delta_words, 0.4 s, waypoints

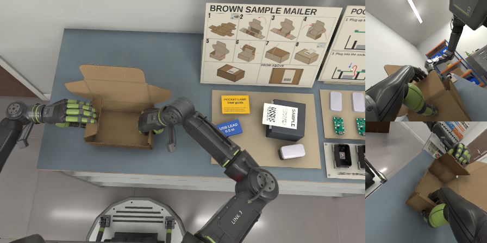R -103 977 278, 5 100 1, -100 5 7, 3, tips 16 42 121, 22 60 125, 4 61 124, -12 61 121, -28 80 109. L -308 904 289, 86 51 -5, -51 86 3, 83, tips 15 3 124, 21 -95 126, 4 -96 125, -12 -96 122, -28 -97 106. Base. Camera 1014, 0 95 31, 100 0 0

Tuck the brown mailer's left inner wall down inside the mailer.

R right 3 down 12 near 1 tipright 1 close 3t503524487i498481493m500492496r500498499l500500500 L right 1 down 4 away 1 tipleft 4 close 10t501492501i500502500m500502500r500505500l500505502 B500500500
